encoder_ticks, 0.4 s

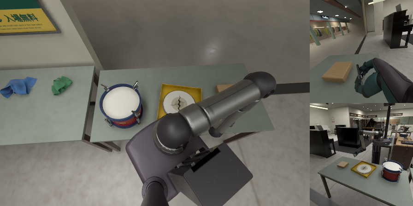R joints 96 84 -9 106 -14 -74 63, 28 -479 152, 53 -51 -67, -61 -79 12, 28, tips 16 24 124, 24 66 125, 6 69 125, -10 43 56, -22 42 50. Torso joints 875. Base. Head -33 63. Camera -8 117 1020, 38 -24 -89, -54 -84 0
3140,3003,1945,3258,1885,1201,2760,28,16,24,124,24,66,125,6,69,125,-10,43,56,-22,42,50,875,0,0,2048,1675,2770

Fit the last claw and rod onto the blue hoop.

3112,3066,2057,3033,2337,1353,2653,14,16,41,120,23,60,123,6,58,121,-11,43,56,-21,41,51,874,0,0,2048,1675,2770
